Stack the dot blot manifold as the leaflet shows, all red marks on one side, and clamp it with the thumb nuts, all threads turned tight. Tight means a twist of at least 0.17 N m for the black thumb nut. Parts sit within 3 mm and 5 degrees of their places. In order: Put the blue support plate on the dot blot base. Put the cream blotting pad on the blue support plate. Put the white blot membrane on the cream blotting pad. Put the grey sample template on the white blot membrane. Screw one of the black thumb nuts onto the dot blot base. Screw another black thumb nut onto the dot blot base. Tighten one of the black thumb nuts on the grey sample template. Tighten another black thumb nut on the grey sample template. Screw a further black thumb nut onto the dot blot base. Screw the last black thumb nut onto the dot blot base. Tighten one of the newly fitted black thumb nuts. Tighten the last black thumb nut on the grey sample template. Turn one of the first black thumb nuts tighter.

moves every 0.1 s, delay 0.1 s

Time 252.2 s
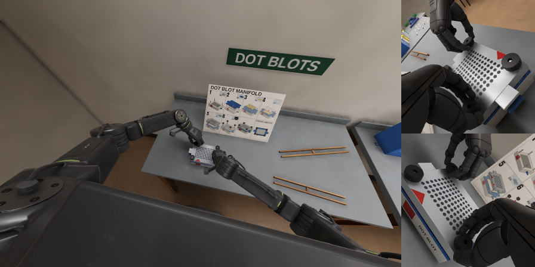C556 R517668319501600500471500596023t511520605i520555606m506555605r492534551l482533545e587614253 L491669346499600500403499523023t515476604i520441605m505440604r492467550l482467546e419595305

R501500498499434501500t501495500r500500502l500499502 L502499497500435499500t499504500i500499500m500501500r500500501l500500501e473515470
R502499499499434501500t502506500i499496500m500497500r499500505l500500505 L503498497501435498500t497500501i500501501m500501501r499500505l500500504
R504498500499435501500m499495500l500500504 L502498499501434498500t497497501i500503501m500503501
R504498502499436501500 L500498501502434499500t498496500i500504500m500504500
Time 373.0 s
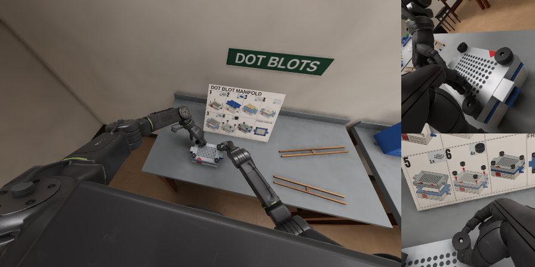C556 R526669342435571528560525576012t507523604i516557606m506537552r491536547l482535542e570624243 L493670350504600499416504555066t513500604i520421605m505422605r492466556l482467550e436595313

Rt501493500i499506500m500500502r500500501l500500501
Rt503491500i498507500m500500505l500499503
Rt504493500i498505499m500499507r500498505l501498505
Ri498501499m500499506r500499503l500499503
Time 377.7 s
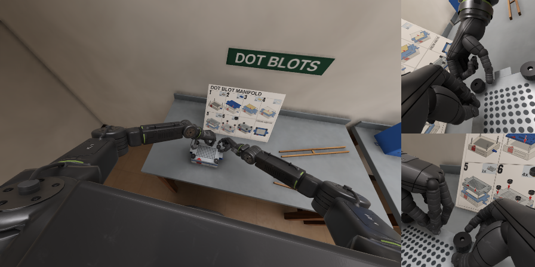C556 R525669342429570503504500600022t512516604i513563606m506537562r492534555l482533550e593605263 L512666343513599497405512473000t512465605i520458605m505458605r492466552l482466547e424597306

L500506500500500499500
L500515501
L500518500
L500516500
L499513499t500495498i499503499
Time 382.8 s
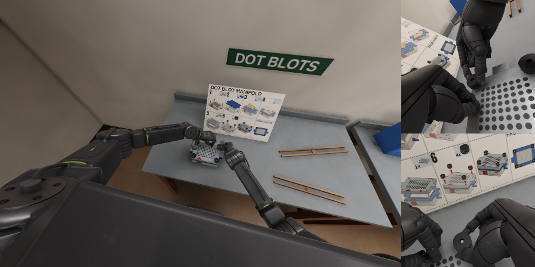C556 R525669343441571539573526563008t508525603i514554606m506538553r491536547l482535543e565626242 L513670345515599497405514473000t513460603i519459605m505459603r491464547l481464543e428599307

hold
hold
hold
R502501501499497500500t515528487i504471486
R502501501500493499500t508512497i501487496
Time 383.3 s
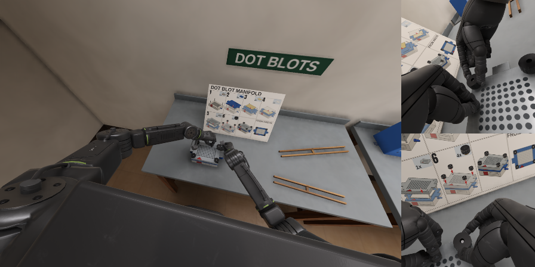C556 R525669343441570539573525564008t508525603i514554606m506538553r491536547l482535543e566625242 L513670345515599497405514473000t513460603i519459605m505459603r491464547l481464543e428599307

R503501501502489498500t500499500i500501500
R503500501504487497500t500499500
R502497501505486497500t500498500i499502500 L499511499
R502493501506485497500t501498500i500502500 L499506498
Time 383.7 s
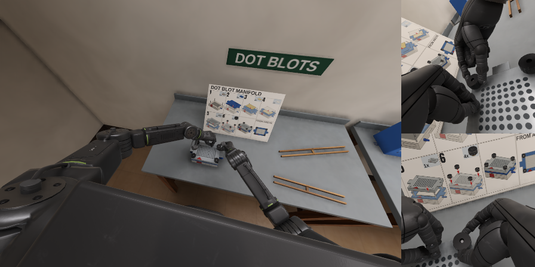C556 R526669343438571534565521573012t507523604i514556606m506538553r491536547l482535543e571624243 L513670345515599497405514473000t513460603i519459605m505459603r491464547l481464543e428599307

R501488499505484497500t501496500i500503500 L498498494
R499484495504483497500t503491500i500508499m500499504r500500503l500499501 L496491488
R496485486504481497500t504490500i499509499m500500505r500498505l501498504 L495489480
R494489477505479497500t504493500m500500505r500499503l500499503 L494490474t504479488i497513494
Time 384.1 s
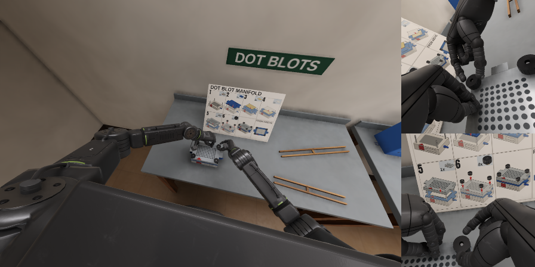C556 R525665340435572526550514585020t509517604i514561606m506537555r491536549l481535543e580620243 L512669342514599497405512473000t512460603i519459605m505460604r491464547l481464543e423598304

R492494470506478498500i499503500m500500505r501498504l501499505 L493495470t504480489m499511494
R492498467506477499500t501499501e534481500 L494499469t503480489i497512494m499510494
R492502468505477500500m499499504r500499503l501499503 L493501471t503482490i497511494m499509494
R493505469505477500500 L494502472t504481489m500510494l501501501
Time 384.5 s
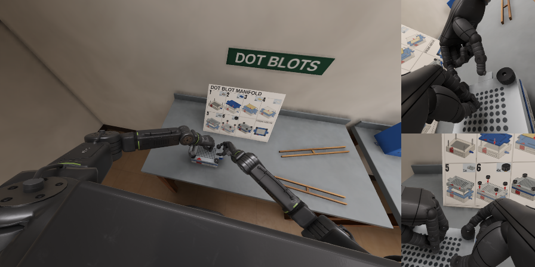C556 R522663331432572514527507596027t512512604i513566606m506537560r492534553l482533549e591615242 L510667333514599497405513473000t512459603i519461605m504460604r491464547l481464543e418599301

R495509475505480501500r500500502l500500501 L494504476t504478487i496511494m499511493l500501500
R496511481504483501500 L496506479t502485492i497507497m499508496r500499498l500500499
R498514489503488501500 L497507486t500494497i499503499m500503498
R499515494 L499507493t498503500i500500501m498499500
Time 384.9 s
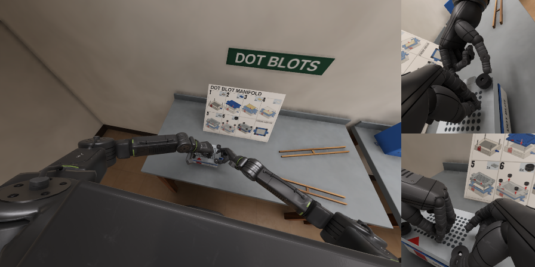C556 R520666322430571502504501600027t512512605i513566606m505537562r492533555l482533550e597610245 L508668325514599497405513473000t514459602i520459605m507460605r492464546l481465542e415601297

R500512497 L499505497t498503500i500501500m497499501r500501501l501500501
R500506499500499501500 L500503499r500501503l501501502
R500502499 Lr500501504l501501503
Lr500501503
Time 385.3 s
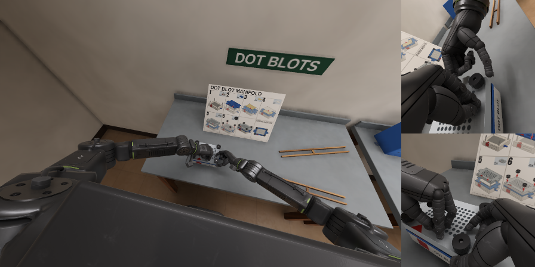C556 R520669321429571500500500600027t512512605i513566606m505537562r492534555l482533550e597609247 L508670324514599497405513473000t513462602i521459605m504460604r492464548l482465543e415602297

Lt500501500l500501502
Lm500498501
Lt500501499r500500501
hold
R499500500
Lt500501500i501500500
hold
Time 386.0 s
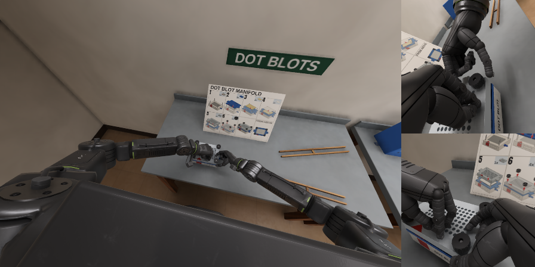C556 R520669322429570500500501600027t512512605i513566606m505537562r492534555l482533550e597609248 L508670324514599497405513473000t513462601i522459605m504460604r492465551l482466546e415602297

hold
R500500499 Li499500500
Li499500500
L499503499
L498505499
L498508499
L498511499
L498513499
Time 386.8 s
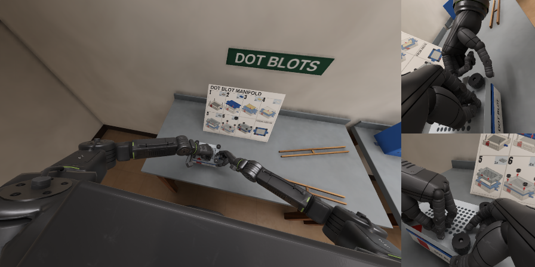C556 R520669322429571500500500600027t512512605i513566606m505537562r492534555l482533550e597609248 L508670325515599498405513473000t513463601i521459605m504461603r492465551l482466546e415602297

L497514499
L497514499
hold
Lt501490496i498504498m499502500
Lt502480491i497509496m500507497r500500499
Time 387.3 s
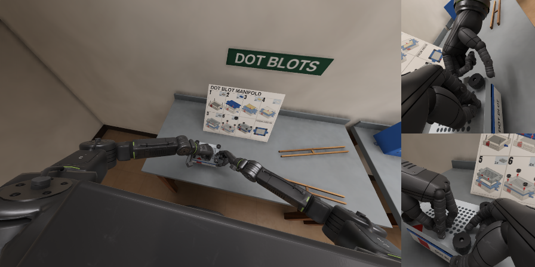C556 R520670322429571500500500600027t512512605i513566606m505537562r492534555l482533550e597609249 L509670325515599498405514473000t513463602i521459605m504461603r492465551l482466546e416602298

R500500501 Lt503477488i496512494m499509495r500500498l500499499
Lt503479489l500499498
Rt501505500i500495500 L496515498m498507496r500499498
L497516501i497515493l500499498
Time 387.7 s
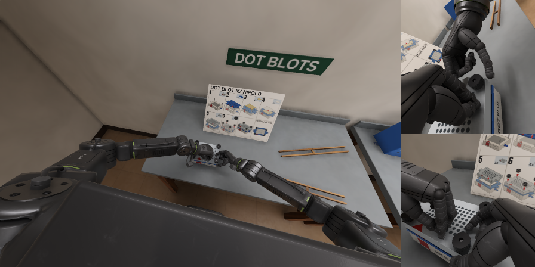C556 R520669322429571500500500600027t512512605i513566606m505537562r492534555l482533550e597609249 L509670325516599497405514473000t514460602i517456606m504467600r492465549l482466544e415602298

R500500501500500499500t500505500i499495500 Lt503477488i500517492r500499498
Rt500505500i500494500
Rt500505500i500494500 L497516498t501485493i498511495m499500500r499499498l500499498
Rt500505500i500494500 Lt499495497i499505498m499497502
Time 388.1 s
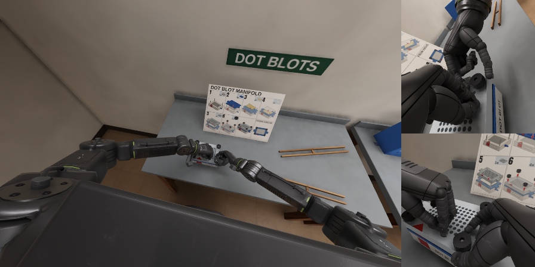C556 R520669322430571500500500600017t513518605i513560606m505536562r492534555l482533550e597610248 L509670325516599497405515473000t514459602i520458605m505466600r492464547l481465543e416602298

Rt500505500i500494500 Lt499505500i501500500m500493505r500499498
Rt500505500i500494500 Lr500500501l501501501
Rt500500499 Lr500501503l501502503
Rt501513496i502487495m500500499r500500499l500500499 Lt498504501i501499500r500502504
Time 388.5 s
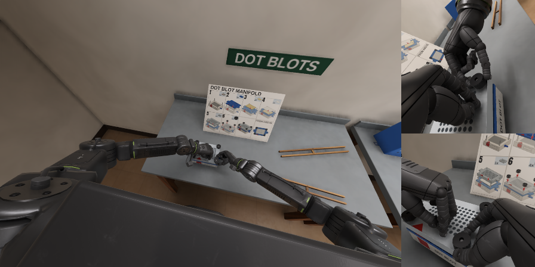C556 R520669322430571500500500600011t513522605i513555606m505537562r492534555l482533550e597610248 L509670326516599498405515473000t513459601i521459605m504467600r492463546l482465542e416602298

R499500500499504501500t502525490i504476489m501500497r500500498l500500498 Lt498504501l500501503
R499500499497510501500t504534485i506468483r500500497 Lt497504501r500501502
R499500499495516501500i505470484m500500497l501500498 Li501498501
R500500499494519500500m500500497r500500498l501501498 Ll501500501
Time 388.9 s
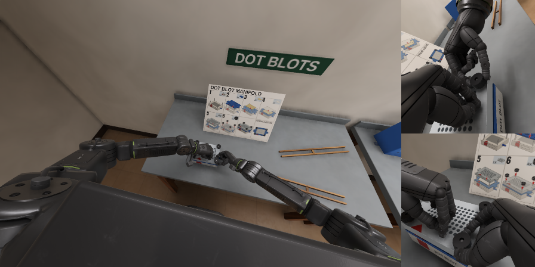C556 R520669322429571503507502600009t512523604i514553605m506537560r492534553l482533548e594613242 L509670325516599497405515473000t513460600i521459604m504467600r492465550l482466545e415602298

R500500499493521500500i505469483r500500498 Lt497505500m499492505
R501500498493521501500t507532485m500500497r500500498l500500498 Li502497501
R501500498493522501500 Lt496505500
R501501498494522502500t510531486i505469483m500500497r500500498l500500498
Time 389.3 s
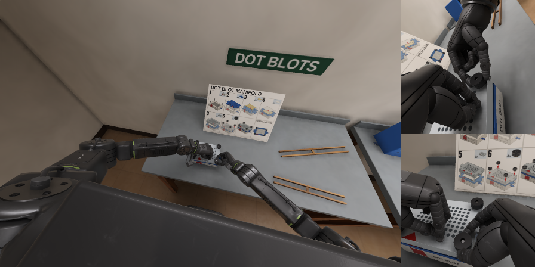C556 R520669322431571514529511595008t508525603i514553605m505537556r492533551l483533546e584621232 L509670326516599497405515473000t514461600i521459605m504468600r492465550l482466546e416602298

R501501498494522502500 L497517496
R501501498494521502500t513531486m500500498r500501498l500501498e465512480
R501501498494521502500
R502501498494522502500t516530486m500501499
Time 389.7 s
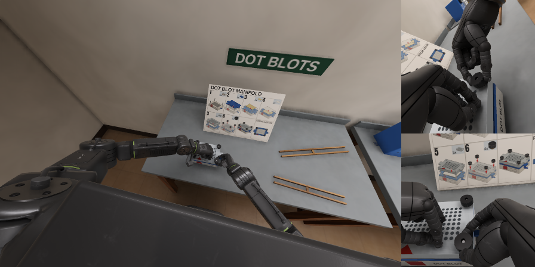C556 R520669322434571525551518584007t505526603i515553606m505537554r492534549l482534544e573625225 L509670326516599497405515473000t514461599i522459605m504468600r492465550l482466546e416602298

R502501498495518502500m500501499r499501499l500501499 Li502497501
R502501498496512501500
Rt518531486
hold
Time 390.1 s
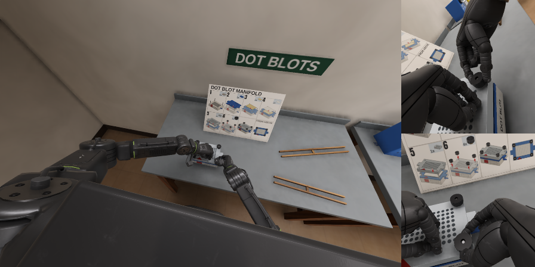C556 R521669321438571533565524572007t505526603i515553606m505538553r491535548l482535543e565627222 L509670326516599497405515473000t514461599i522459605m504468600r492465550l482466546e416602298

Rt519531485r500501499
hold
R501500500500500500500t520531485i505469483
hold
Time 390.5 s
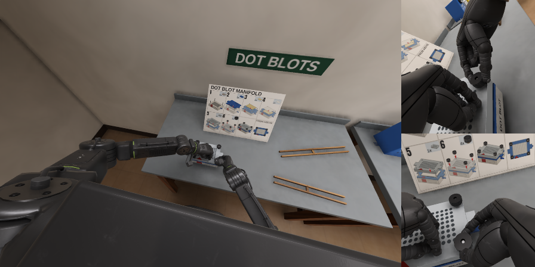C556 R521669321438571533566524572007t505526603i515553606m505538553r492536547l482535543e564627222 L509670326516599497405515473000t514461599i522459605m504468600r492465550l482466546e416602298

hold
hold
R501500500500500500500
Lt495505501i502496502
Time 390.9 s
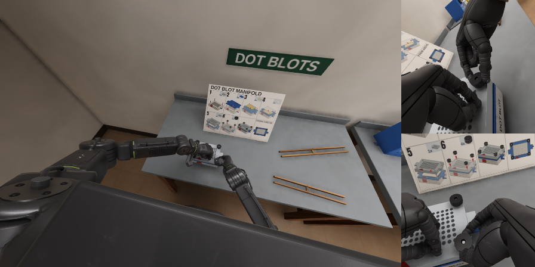C556 R520669322438571533565524572008t505525603i514553605m505538553r492536547l482535543e564627222 L509670326516599497405515473000t514461599i522459605m504468600r492465550l482466546e416602298

hold
hold
hold
R502501500501497500500t512517495i502483494
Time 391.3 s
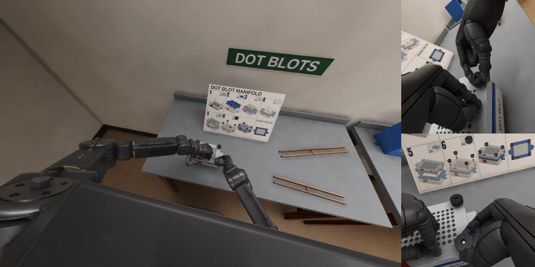C556 R521669322438571533565523572008t505525603i514553605m505538553r492536547l482535543e564627222 L509670325516599497405515473000t514462599i522459605m504468600r492465550l482466546e416602298

R503501500502493499500t501500500i500499500
R503501500503489498500t500499500i500501500 Li502495501
R502500501504486498500t500498500i499501500 L499515497t495505500
R502496501506485497500t500498500i499502500 L499511497
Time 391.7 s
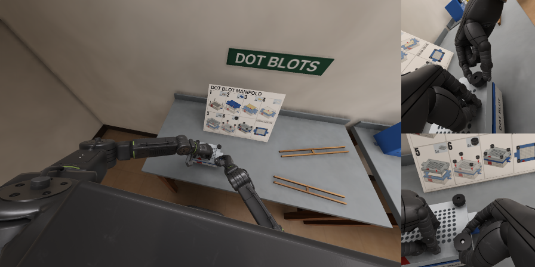C556 R521669321436571529558520579011t505523603i514555606m505538553r492536547l482535543e570626223 L509670326516599497405515473000t514462599i522460605m504468600r492465550l482466546e416602298

R501492501507485497500t500498500 L498505497500499502500t495503500i503494502
R500489501506488497500t503493500i500508499m500499504r500500502l500499503 L498494497500495501500t494513503i504486503m500481508r500500501l500500501
R499488500504491496500t505490501i499510499m500500505r500499503 L497483497500491498500t494530504i505471503m499466509r500501503
R497488500504492494500t506491501m500500505r500498506l500498505 L497479498500485495500t495543502i502462500m499455505r500501504l500500502
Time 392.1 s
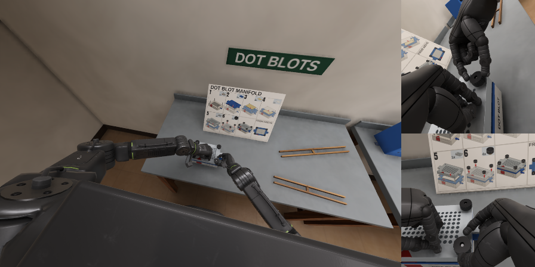C556 R520666321435572524546512588020t507517604i514562605m505537556r492535549l482534545e576624224 L508668324516599497406514468010t510473601i525449608m504452606r492466552l482466547e413602295

R496488499505491492500t505495501m500500505l500499503 L495482498500481493500t499533500i499469498m500469500r500501504
R494491500506490491500t503499500m500500504r500500503l500500503 L493490499499479493500t501518499i497481497m501481497r500500502
R493493501506490491500t502506500i500497500m500499504r500500503l501500503 L492495500499479492500t501504500i498490498r500500501l500500501
R492496502505490491500i500495500 L491497501498479492500t502499501i498494499m501497499l500500501
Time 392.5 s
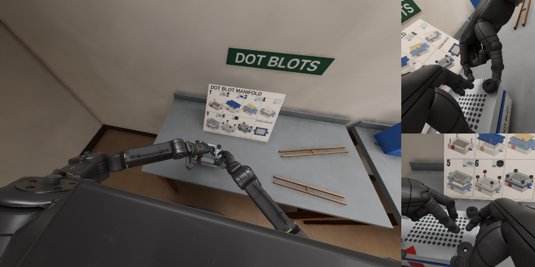C556 R519663321440577522537502593026t512513604i513566605m505537561r492534553l482533549e579623227 L506663324524597501417521448071t509505602i523421607m504420605r492466555l482466548e410608284

R492497502505489491500 L490498500498479491500t502498501
R491498502505489490500t500504500i500495500r500500501 L489499500498479491500t502499501i499498499
R490497502505488491500t500504500i500496500 L488499500498479491500
R489498502504489491500i500496500 L488499500497479491500t501500501i499501499l500501501
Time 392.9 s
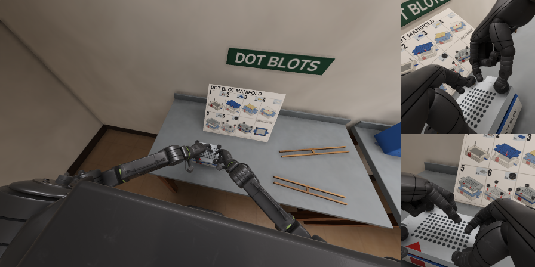C556 R516662322446582519524493597016t513519604i513560605m505536562r492534555l482533550e580622231 L503663325534594505436527428072t511503603i521418606m505419605r492466555l482466549e409613270

R488498502504488491500t500504500i500496500 L487500501496480491500
R488498503504488491500t500504500i500496500e505496519 L487501501495480490500
R488499503504488491500t500504500i500496500e505495520 L487500501495480490500t501499501i499501500m501500500
R488499503503488491500t500504500i500496500 L487500500495480490500
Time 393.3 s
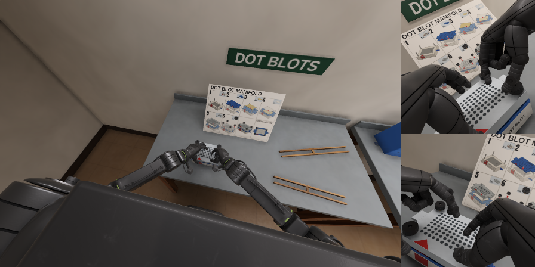C556 R512662323453587516509486599010t513524604i513555605m505536562r492534556l482533550e582621237 L499662326543590509458529414071t512503604i520419605m505419605r492467555l482467550e411618257

R488500502503488492500t500504500i500495500 L487500500494480490500
R487499502503488492500t500504500i500495500 L487501500494481490500
R487500503503487492500t500504500i501495500 L487501501493481489500
R487500503503487492500t500504500i501495500 L488501501493481489500
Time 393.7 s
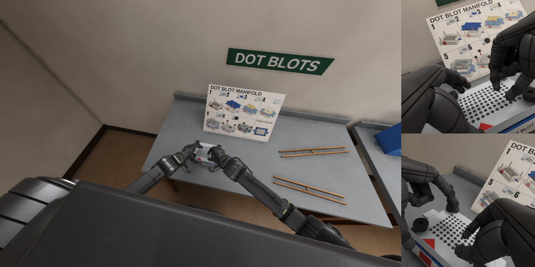C556 R508662324460590513493483598002t513528604i513550605m505536562r492534556l482533550e582620244 L494662326551585513482526405070t512502605i520420606m506419605r492467555l482467550e416620245

R488501503502487492500t500504500i501495500 L488501501492482489500
R489501502502487492500t499504500i500495500 L488501500492482489500
R489502502502487492500t499504500i500495500 L489501500491482489500
R490503502502487492500t500504500 L490501500491482489500
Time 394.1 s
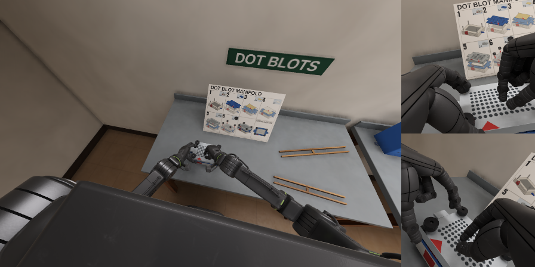C556 R504663325467594510476482595000t512533605i514545606m505536562r492534556l482533550e582617251 L490663327559579517506517402070t512502605i520420606m506419605r492467555l482467550e423622235

R490503502501487492500 L491501500491483489500
R491505502501487492500t501510497i502489496m500500499r500500499l500500499 L493501500492486490500
R492506502500487493500t501506498i501494498m500500497r500500497l500500498 L495501499493489491500e511501491
R494509501500489494500i501496498 L496501500494492493500e505501496
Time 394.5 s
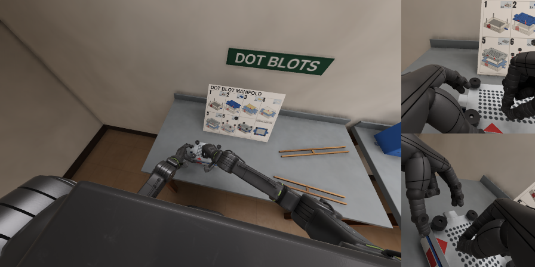C556 R501664326474596507460483590000t512533605i514541605m505536561r492534554l482533549e582615258 L488663327565573520525504403070t512502605i520420606m506419605r492467555l482467550e429622230

R496510501500491495500t501504499i500498500l500500498 L498500499496494495500e502500499
R498511500i500499500l500500499 L499500500
R499510499m500500501r500500501l500500501
R499508498500499500500t501506498i501495498m500501500r500501500l501500500 L500500499500499500500
